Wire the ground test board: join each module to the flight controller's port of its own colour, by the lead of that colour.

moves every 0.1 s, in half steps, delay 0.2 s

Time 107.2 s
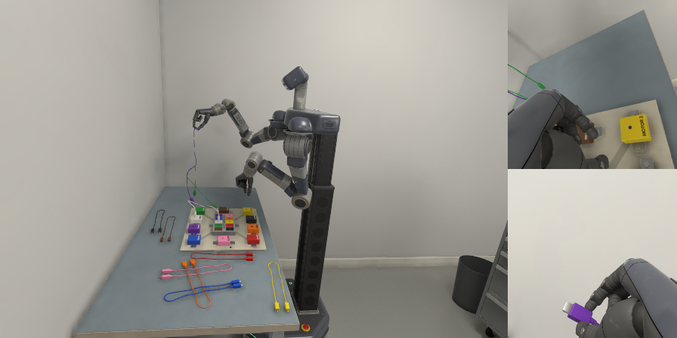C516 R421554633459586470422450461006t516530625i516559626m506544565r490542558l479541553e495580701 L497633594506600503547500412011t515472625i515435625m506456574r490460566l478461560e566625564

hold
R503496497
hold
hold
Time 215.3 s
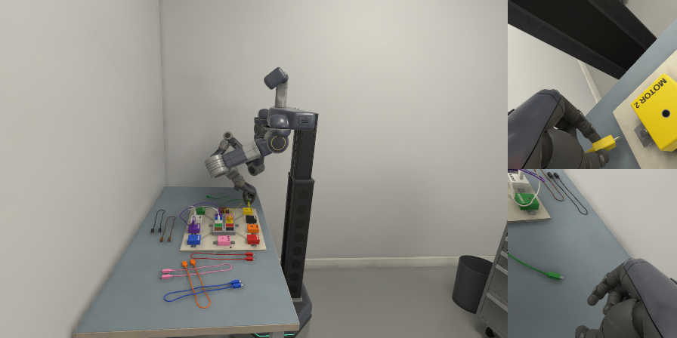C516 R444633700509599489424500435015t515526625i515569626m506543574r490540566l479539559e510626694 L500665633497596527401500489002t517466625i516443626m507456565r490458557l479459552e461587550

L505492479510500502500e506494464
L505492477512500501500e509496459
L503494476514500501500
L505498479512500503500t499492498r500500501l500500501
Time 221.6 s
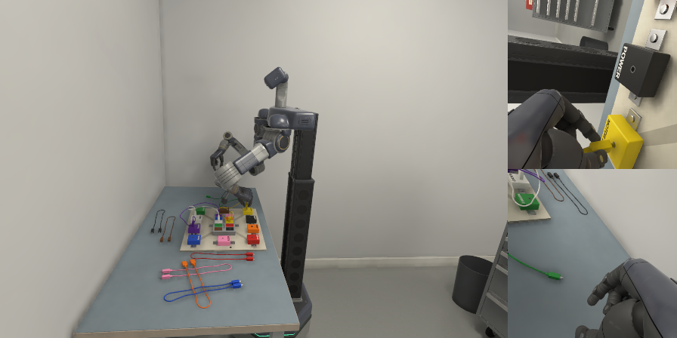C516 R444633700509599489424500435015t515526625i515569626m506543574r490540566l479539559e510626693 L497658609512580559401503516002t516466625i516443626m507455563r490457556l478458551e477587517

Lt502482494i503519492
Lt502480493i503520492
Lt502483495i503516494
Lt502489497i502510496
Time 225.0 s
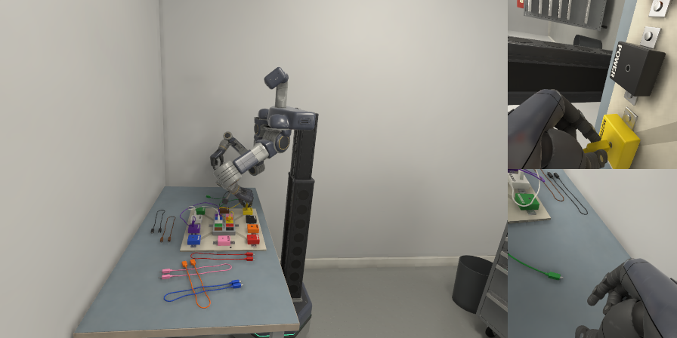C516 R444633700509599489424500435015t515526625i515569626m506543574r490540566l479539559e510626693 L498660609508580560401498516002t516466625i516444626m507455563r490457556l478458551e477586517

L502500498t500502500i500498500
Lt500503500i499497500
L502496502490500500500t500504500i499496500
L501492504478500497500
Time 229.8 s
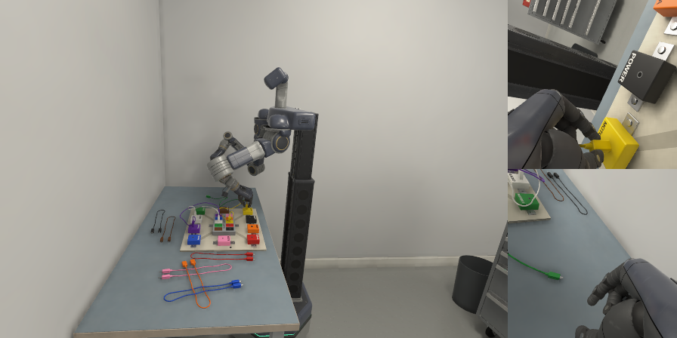C516 R444633700509599489424500435015t515526625i515569626m506543574r490540566l479539559e510626694 L497660609511591541401504516000t512464623i516442626m506455563r490457556l478458551e468583527

Lt500501500i499499500
Lt500502500i500498500
Lt500503500i500497500
Lt500504500i499497500
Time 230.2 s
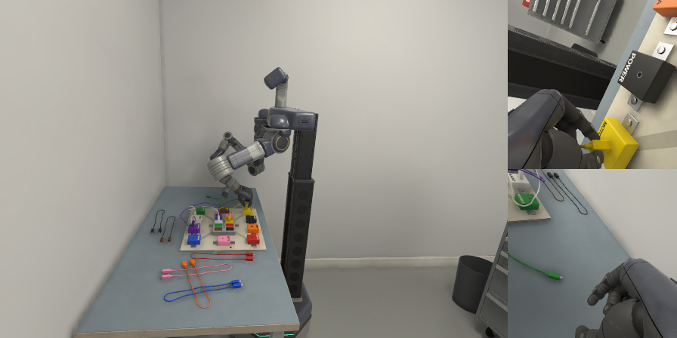C516 R444633700509599489424500435015t515526625i515569626m506543574r490540566l479539559e510626694 L497660609511591541401504516002t512465624i516441626m506455563r490457556l478458551e468583527

Lt502505500i499494499m500501505r500502504l500502504
Li499496499m500501504r500501504l500501503
Lt503502501m500501508r500502507l501502506
Lt502501501m500500504r500500504
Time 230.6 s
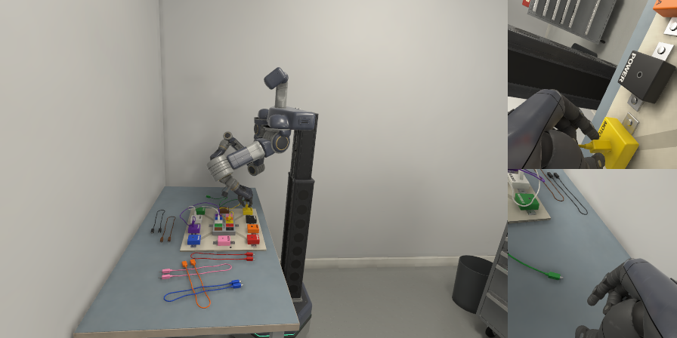C516 R444633700509599489424500435015t515526625i515569626m506543574r490540566l479539559e510626694 L497659609510591541401504516008t512469624i515437626m507455563r490457556l478459552e468583527

L503498497m500499504r500500503l500500503
L502488492m500500502r500500502l500500502
L499476487m500500502r500500502e499478487
L493464484m500500502
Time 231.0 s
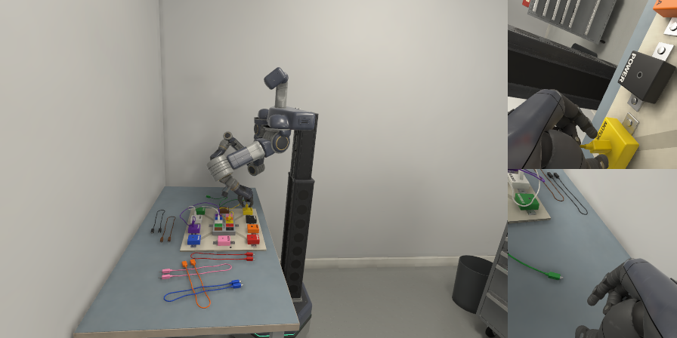C516 R444633700509599489424500435015t515526625i515569626m506543574r490540566l479539559e510626694 L497659609510591541401504516012t515471625i515434625m507456570r490459563l479461557e468583526

L489456483500500502500m500500502r500500501l501500501
L492452490489500504500r500501501
L498450500478500505500m499500502e469452530
L501444504465502509500r500501501e452434559
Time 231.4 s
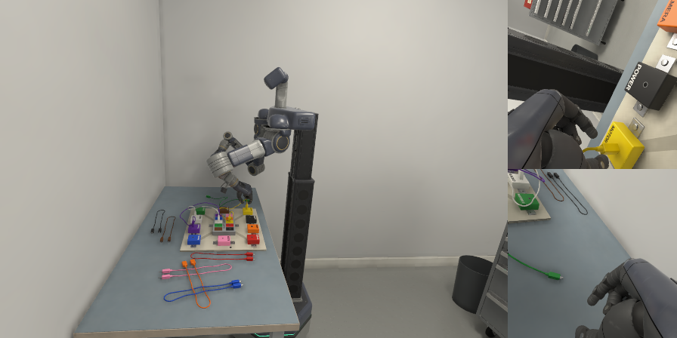C516 R444633700509599489424500435015t515526625i515569626m506543574r490540566l479539559e510626694 L495652606510591541401503516012t515472625i515434625m507456573r490459565l478461559e469577523

L503436507455502510500e447424580
L504440509457500509500e459436583
L505452507465500509500e473450566
L503472503480500506500
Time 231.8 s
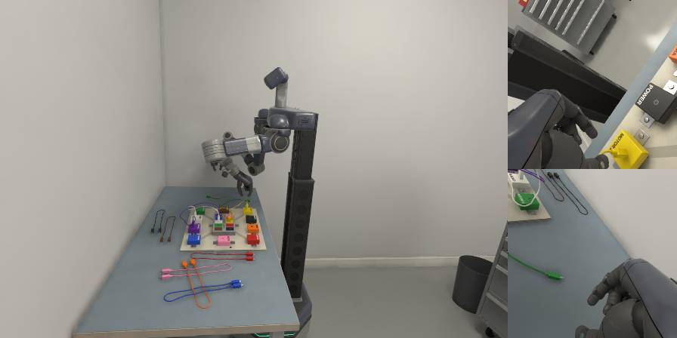C516 R444633700509599489424500435015t515526625i515569626m506543574r490540566l479539559e510626694 L495639605504598517401502516012t515472625i515434625m506456574r490460566l479461559e459563534

hold
hold
L501500496
hold
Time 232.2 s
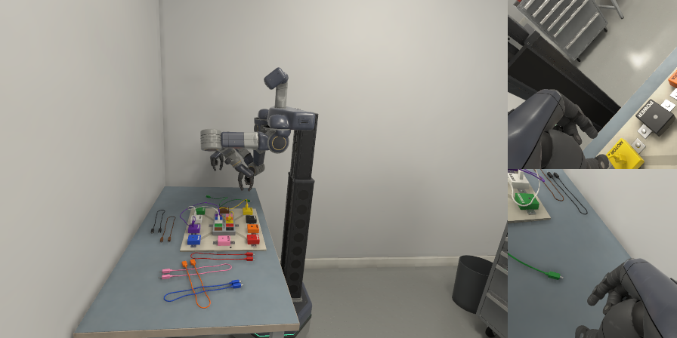C516 R444633700509599489424500435015t515526625i515569626m506543574r490540566l479539559e510626694 L495633606500600500401500516012t515472625i515434625m506456574r490460566l479461559e456556544

B493504500
B482512501
B469520502
L514498491 B460526502
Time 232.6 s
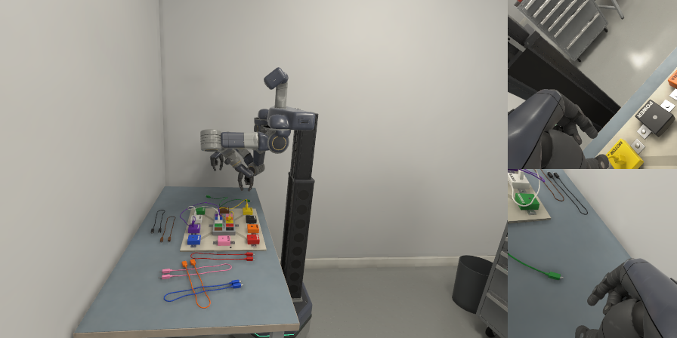C516 R444633700509599489424500435015t515526625i515569626m506543574r490540566l479539559e511626693 L495633606500600500401500516012t515472625i515434625m506456574r490460566l479461559e457556543

B454529503
B452531503
B453530503
B459526502
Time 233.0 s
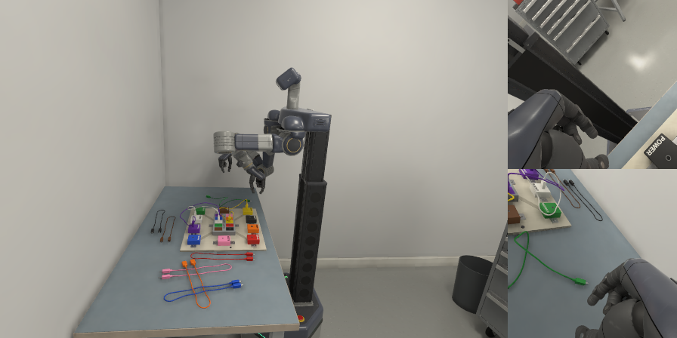C516 R462633690509599489424500435015t515526625i515569626m506543574r490540566l479539559e528626684 L514633596500600500401500515012t515472625i515434625m506456574r490460566l479461559e475556533

B468520502
B479513501
B491506501
hold
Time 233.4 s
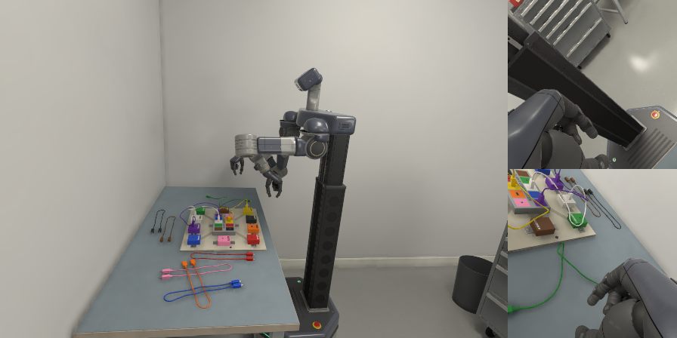C516 R482633679509599489425500434015t515526625i515569626m506543574r490540566l479539559e547626674 L534633586500600501401500515012t515472625i515434625m506456574r490460566l479461559e495557523

hold
hold
hold
hold
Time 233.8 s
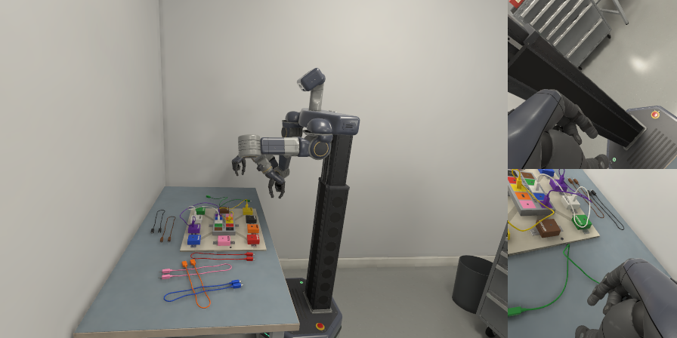C516 R483633678509599489425500434015t515526625i515569626m506543574r490540566l479539559e549626673 L535633585500600500401500514012t515472625i515434625m506456574r490460566l479461559e498557522

hold
hold
hold
hold
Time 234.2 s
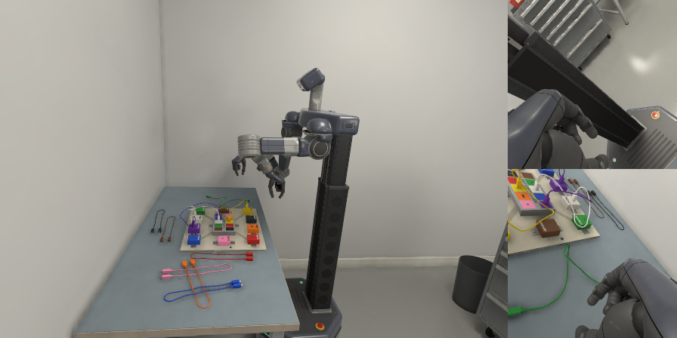C516 R483633678509599489425500434015t515526625i515569626m506543574r490540566l479539559e549626673 L536633585500600500401500514012t515472625i515434625m506456574r490460566l479461559e498556522

R497494497498514500500t501502500i500497500 L498494483500488500500
R489490493498528500500t501508498i501493498r500500499 L493488468498472500500
R482492488497542497500t500502500i500497500r500501500 L488490450498458502500e535484416
R477498485495554497500 L483494437498448502500e552478397
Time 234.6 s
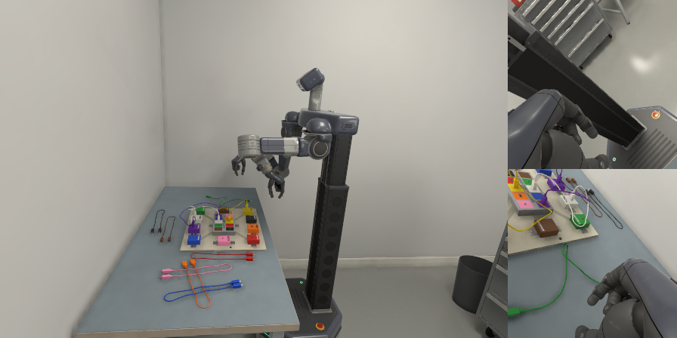C516 R482633678509599488422499437014t515526625i515568626m506543574r490540566l479539559e550626672 L535632584500600500401500511012t515472625i515434625m506456574r490460566l479461559e499556520

R474502486495560497500 L480496432498442500500e567478392
R474504488494562499500t500499500 L480498432498440500500e577480400
R474508488492562500500 L480500432496440499500e586484406
R474508488492562500500 L480498432497440497500e595484415
